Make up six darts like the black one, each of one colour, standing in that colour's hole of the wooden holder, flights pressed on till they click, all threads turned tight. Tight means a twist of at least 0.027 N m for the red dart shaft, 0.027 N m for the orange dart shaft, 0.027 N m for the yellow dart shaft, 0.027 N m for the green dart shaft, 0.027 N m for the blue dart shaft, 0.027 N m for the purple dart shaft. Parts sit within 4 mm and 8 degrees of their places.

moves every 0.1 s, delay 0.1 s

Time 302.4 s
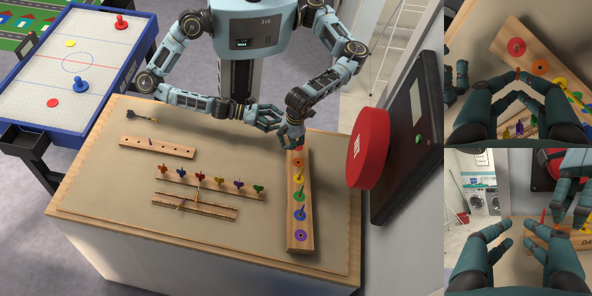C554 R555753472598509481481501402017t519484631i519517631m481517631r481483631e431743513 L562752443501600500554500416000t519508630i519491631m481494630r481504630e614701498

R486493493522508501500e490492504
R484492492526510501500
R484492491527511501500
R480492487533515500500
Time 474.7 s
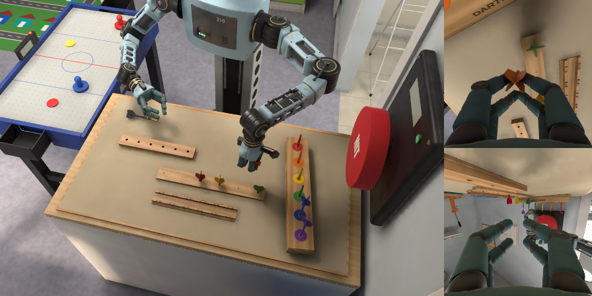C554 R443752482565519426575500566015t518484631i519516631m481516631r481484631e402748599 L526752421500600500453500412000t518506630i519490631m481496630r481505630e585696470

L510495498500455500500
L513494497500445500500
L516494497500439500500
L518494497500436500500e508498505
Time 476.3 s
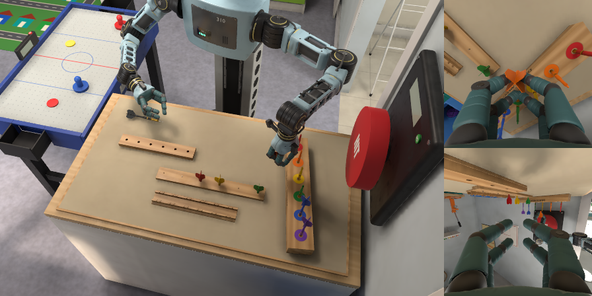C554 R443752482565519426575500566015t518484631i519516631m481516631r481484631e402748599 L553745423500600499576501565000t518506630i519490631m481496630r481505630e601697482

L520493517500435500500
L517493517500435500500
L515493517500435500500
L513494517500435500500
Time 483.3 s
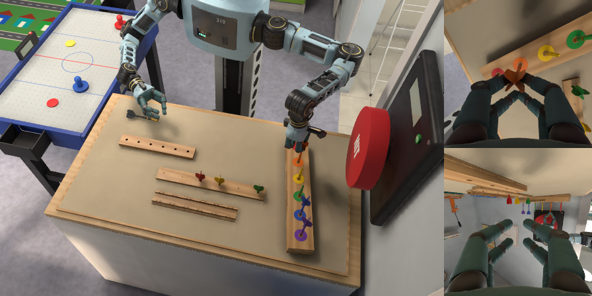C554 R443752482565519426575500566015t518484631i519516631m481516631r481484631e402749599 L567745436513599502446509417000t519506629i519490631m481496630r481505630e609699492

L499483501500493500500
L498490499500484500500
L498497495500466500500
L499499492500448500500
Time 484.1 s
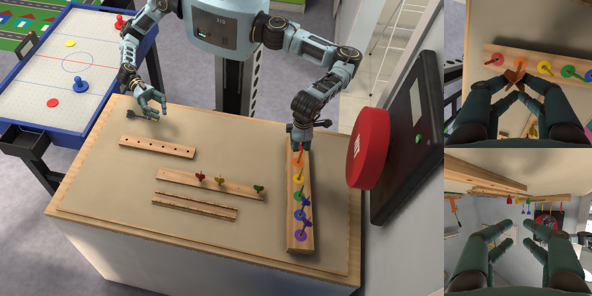C554 R443752482565519426575500566015t518484631i519516631m481516631r481484631e402748599 L567739432508599510514509401000t519506629i519490631m481496630r481505630e606699488

L509499493500430499500
L510499495500430500500
L511499497500430500500
L511499500499431500500
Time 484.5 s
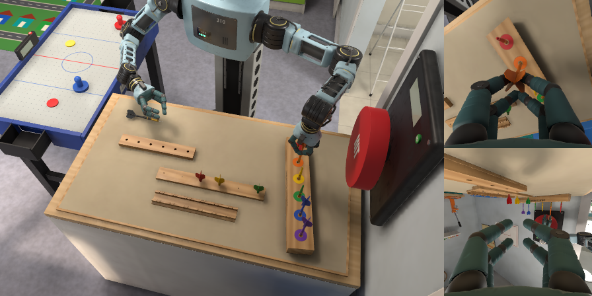C554 R443752482565519426575500566015t518484631i519516631m481516631r481484631e402748599 L569739429498599513582509444000t519506629i519490631m481496630r481505630e606698488

L512499502500430500500
L511499504500430500500
L510499506500430501500
L509499509500430500500
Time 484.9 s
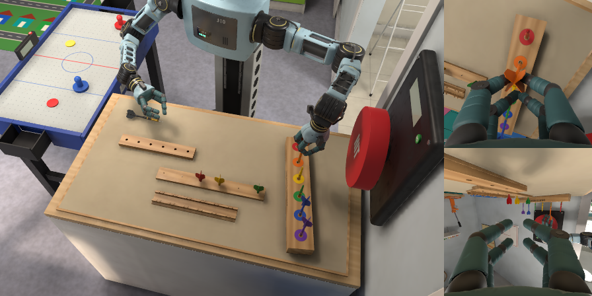C554 R443752482565519426575500566015t518484631i519516631m481516631r481484631e402748599 L573739429490599507597509522000t519506629i519490631m481496630r481505630e610698493

L507499511500430500500e513503522
L505499512500430500500e512503522
L503499513500431501500e510504520
L500499513499431501500e508502517
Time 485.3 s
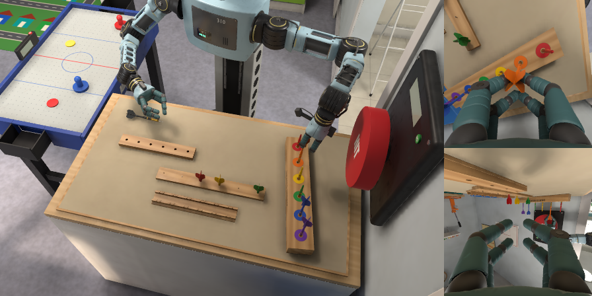C554 R443752482565519426575500566015t518484631i519516631m481516631r481484631e402749599 L576739432488599497549509587000t519506629i519490631m481496630r481505630e614699501

L498499513500430501500e506501513
L496499512500430500500e504500508
L493499511500430500500e501500502
L491499510500430500500e499500497
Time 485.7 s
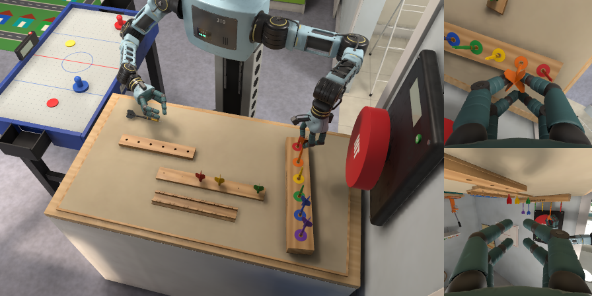C554 R443752482565519426575500566015t518484631i519516631m481516631r481484631e402748599 L576739435494599489470509595000t519506629i519490631m481496630r481505630e617699507

L490499508500430501500e497500491
L489499506500430501500
L488499503500430500500
L488499501500430500500
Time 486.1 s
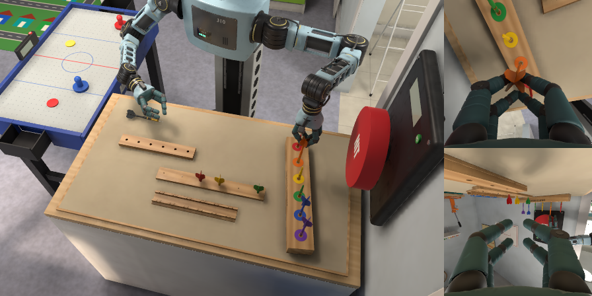C554 R443752482565519426575500566015t518484631i519516631m481516631r481484631e402749599 L573739438504599488410509542000t519506629i519490631m481496630r481505630e616699505

L488500498500430500500
L489500497500434500500
L492499498499453499500
L496499499499475499500
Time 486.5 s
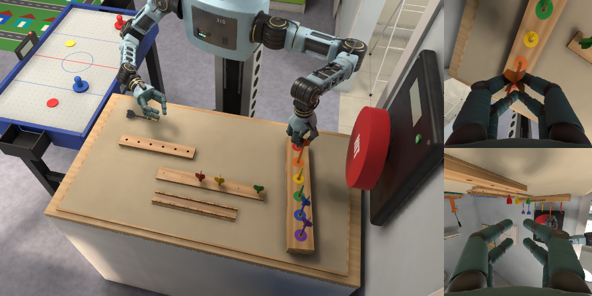C554 R443752482565519426575500566015t518484631i519516631m481516631r481484631e402749599 L569739437511599495408509463000t519506629i519490631m481496630r481505630e612699497

L499499501
hold
hold
L500499501500500500500
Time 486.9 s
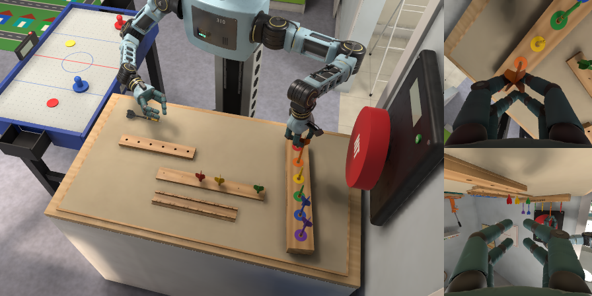C554 R443752482565519426575500566015t518484631i519516631m481516631r481484631e402749599 L568739437513599497418509444000t519506629i519490631m481496630r481505630e611698495

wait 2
L500500501
L500501502
L500503502501500500500
L499505502
L499509501
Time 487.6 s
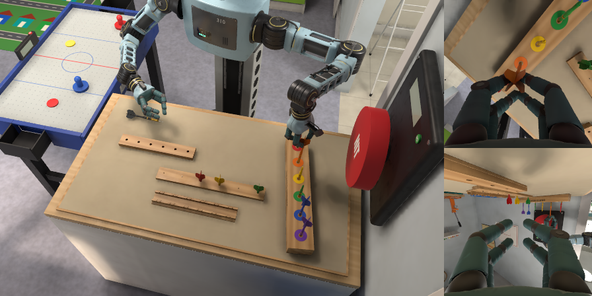C554 R443752482565519426575500566015t518484631i519516631m481516631r481484631e402749599 L568740437513599497418509444000t519506629i519490631m481496630r481505630e611698495

L499514501
L500515501
L501514502499503500500
L504509504499523500500
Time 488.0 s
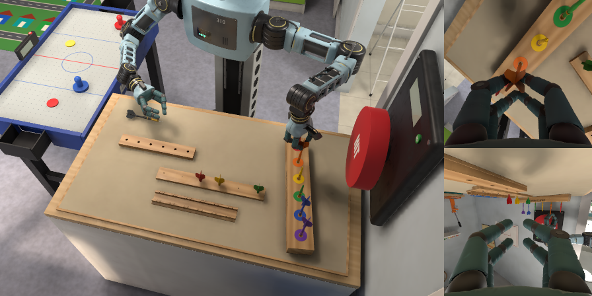C554 R443752482565519426575500566015t518484631i519516631m481516631r481484631e402749599 L568744437513599498418510444000t519506629i519490631m481496630r481505630e611699495

L507504506499546500500
L510503505500563500500
L512503503501570500500e512502523
L513503501501572500500e511503523
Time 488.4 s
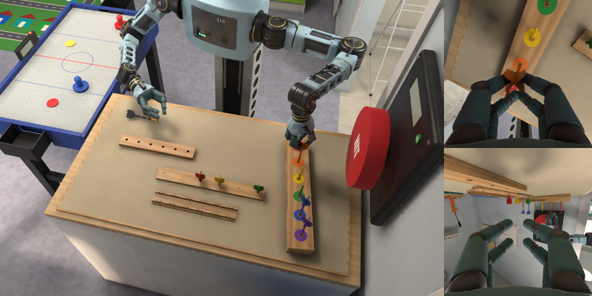C554 R443752483565518426575500566015t518484631i519516631m481516631r481484631e402749599 L570745438511599491402510481000t519505629i519490631m481496630r481505630e614698500

L513503499501572500500e509503520
L512503496501572500500e507502516
L511503494500572500500e504502510
L510503492500572500500t500469477i499546458e501502504
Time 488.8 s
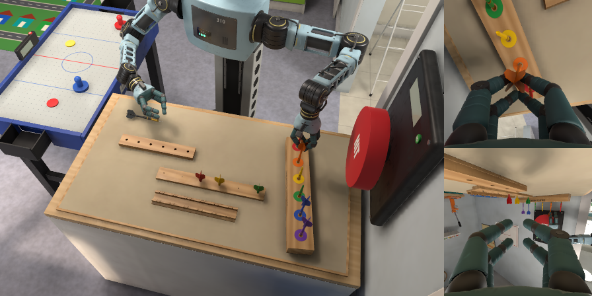C554 R443752482565519426575500566015t518484631i519516631m481516631r481484631e402749599 L573745438502599486421510560000t519505629i519490631m481496630r481505630e617699507

L508503490500572500500e499502497
L505503489500572500500
L502503488500572499500
L499503488500572499500
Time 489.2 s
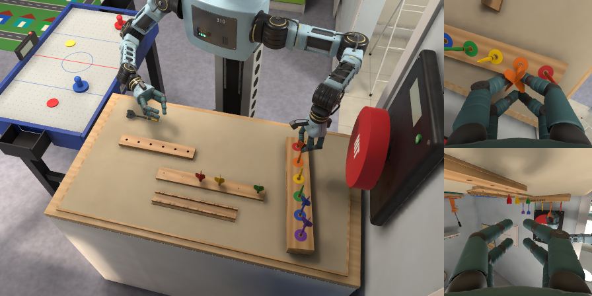C554 R443752482565519426575500566015t518484631i519516631m481516631r481484631e402749599 L576745434490599489492510599000t519505629i519490631m481496630r481505630e617700507

L497503488500572499500
L494503490500573500500
L492503491500573500500
L490503493499572499500
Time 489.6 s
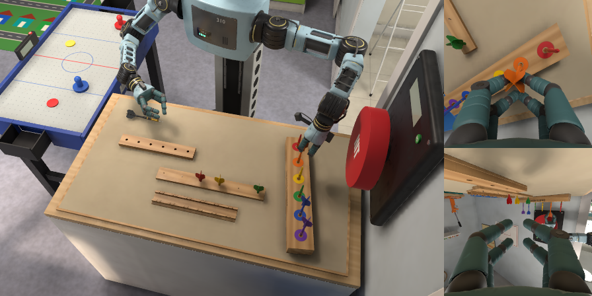C554 R443752482565519426575500566015t518484631i519516631m481516631r481484631e402749599 L575745431486599500569510571000t519505629i519490631m481496630r481505630e614699500

L489503495499572499500
L488503498499572499500
L488503501500572500500
L488503503500572500500
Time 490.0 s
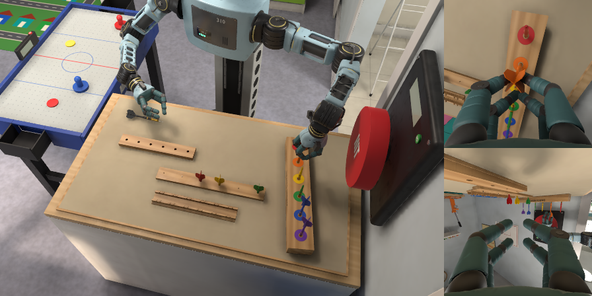C554 R443752482565519426575500566015t518484631i519516631m481516631r481484631e402749599 L571745429490599510599510495000t519505629i519490631m481496630r481505630e609699492

L489503506499572500500
L490503508499572500500
L492503510499572500500
L494503511500573500500
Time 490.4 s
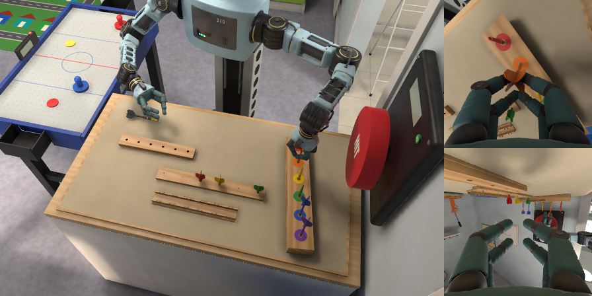C554 R443752482565519426575500566015t518484631i519516631m481516631r481484631e402749599 L568745430501599514563510423000t519505629i519490631m481496630r481505630e606699488

L496503512500573500500
L499503513500572500500
L501502513500568500500
L502497510500549501500
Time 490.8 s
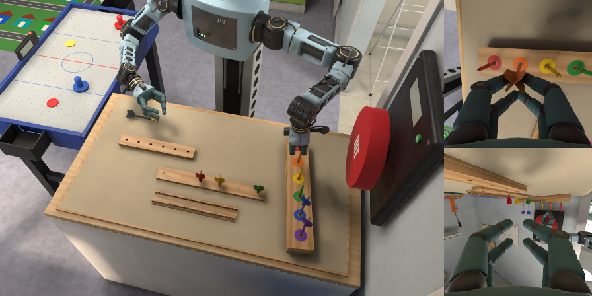C554 R443752482565519426575500566015t518484631i519516631m481516631r481484631e402749599 L566745434511599508483510402000t519505629i519490631m481496630r481505630e607699489

L502492506
L501484502
L500479501500501500500
L499483500500494500500
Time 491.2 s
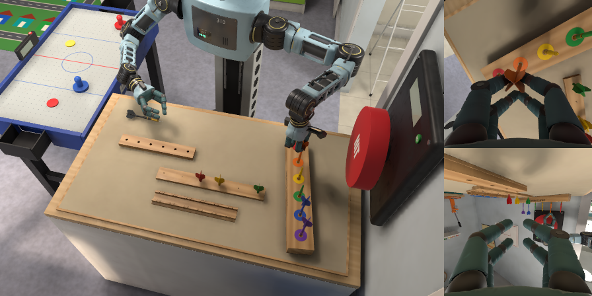C554 R443752482565519426575500566015t518484631i519516631m481516631r481484631e402749599 L567744436513599503444509418000t519506629i519490631m481496630r481505630e609699492

L499490499500484500500
L498496495500466500500
L499499492500448500500e492498489
L500500490500436500500e491498489
